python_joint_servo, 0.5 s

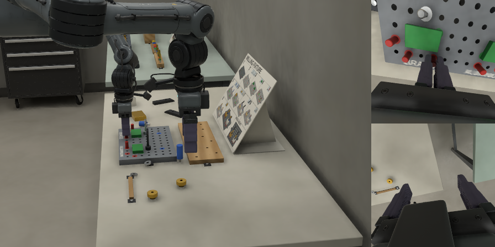R joints 75 67 -86 114 -84 -9 136, 401 -355 307, 0 0 -100, 0 -100 0, 94. L joints 16 71 -78 108 -34 -34 -69, 194 370 47, 0 0 -100, 8 -100 0, 10. Torso joints 675. Base. Camera 349 -1533 793, 3 93 -35, 100 -4 -2
right.servo_j([1.314, 1.175, -1.499, 1.985, -1.459, -0.156, 2.369])
right.gripper.move(0.094)
left.servo_j([0.281, 1.231, -1.360, 1.882, -0.596, -0.595, -1.207])
left.gripper.move(0.010)
torso.move(0.675)
base.move(0.000, 0.000, 0.000)

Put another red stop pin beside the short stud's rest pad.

left.gripper.move(0.021)
